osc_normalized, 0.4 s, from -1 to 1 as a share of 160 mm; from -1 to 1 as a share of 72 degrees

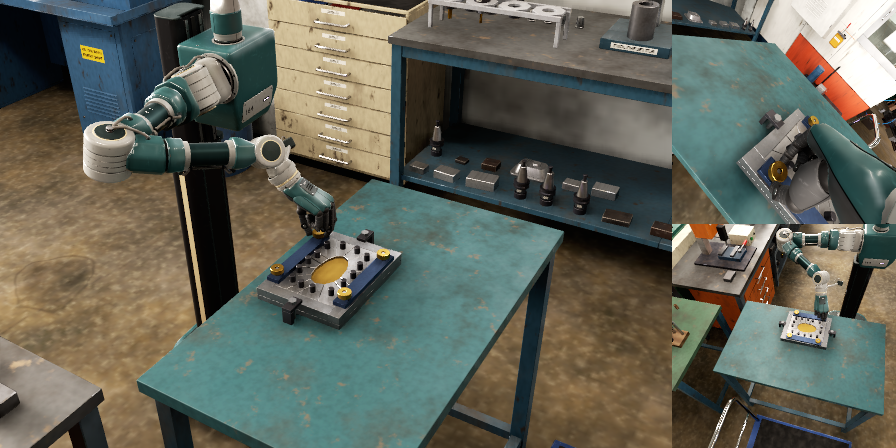R 417 -232 58, 0 0 -100, 97 23 0, 13, tips 14 27 124, 15 66 125, 6 43 74, -10 40 66, -22 39 59. Base. Camera 1163 -1477 993, -41 74 -53, 88 48 -3

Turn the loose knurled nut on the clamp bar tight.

[-0.005, -0.001, -0.003, 0.002, 0.004, -0.575, 1.00, 0.008, 0.055, -0.014, 0.009, -0.056, -0.018, 0.001, -0.005, -0.022, 0.000, -0.001, -0.013, 0.006, 0.003, -0.010, 0.000, 0.000, 0.000]
